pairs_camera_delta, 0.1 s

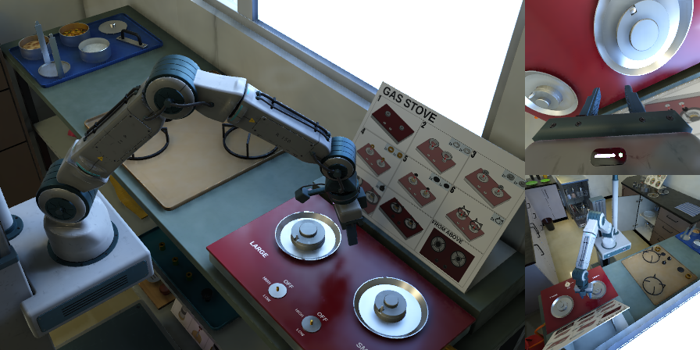R 195 127 1342, 20 72 67, -18 -65 74, 44. Base. Camera 1114, 0 -75 -66

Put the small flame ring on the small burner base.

position x=-24 y=-31 z=+40 rotation rx=+0.5 ry=-2.3 rz=-3.4 | base forward=+0 left=+0 turn_left=+0.0
